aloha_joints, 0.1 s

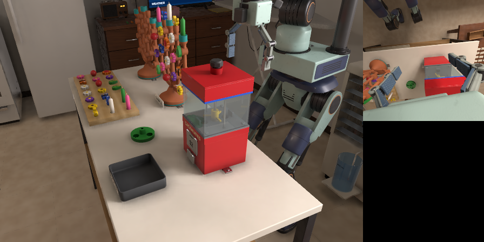R joints -17 9 3 113 -1 58 20, 410 135 258, 0 0 -100, 0 100 0, 138. Torso joints 309. Base. Camera 1056 771 578, -46 -73 -51, -84 55 -3
[-0.298, 0.153, 0.049, 1.978, -0.009, 1.009, 0.351, 1.00, 0.309, 0.000, 0.000, 0.000]

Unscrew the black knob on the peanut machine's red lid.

[-0.299, 0.148, 0.049, 1.982, -0.009, 1.010, 0.352, 1.00, 0.309, 0.024, 0.000, 0.000]
